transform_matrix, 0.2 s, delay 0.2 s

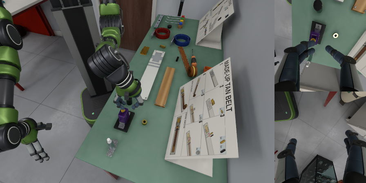R 635 -246 906, 0 0 -100, 100 0 0, 126, tips 0 -75 146, 12 74 147, -12 74 147. L 651 135 1015, -3 -6 -100, 48 88 -7, 27, tips 0 23 145, 12 -21 146, -12 -21 146. Base. Camera 957 72 1507, -58 20 -79, 33 94 -1
right matrix: 0.000 1.000 -0.003 0.635 1.000 0.000 0.000 -0.246 0.000 -0.003 -1.000 0.906; gripper: 0.126; thumb: 0.000 -0.075 0.146; index: 0.012 0.074 0.147; middle: -0.012 0.074 0.147
left matrix: -0.878 0.477 -0.031 0.651 0.478 0.876 -0.059 0.135 -0.001 -0.067 -0.998 1.015; gripper: 0.027; thumb: 0.000 0.023 0.145; index: 0.012 -0.021 0.146; middle: -0.012 -0.021 0.146
base: 0.000 0.000 0.000

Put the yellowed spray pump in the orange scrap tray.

right matrix: 0.000 1.000 -0.003 0.635 1.000 0.000 0.001 -0.246 0.001 -0.003 -1.000 0.906
left matrix: -0.833 0.552 -0.044 0.641 0.554 0.830 -0.065 0.109 0.001 -0.078 -0.997 0.990
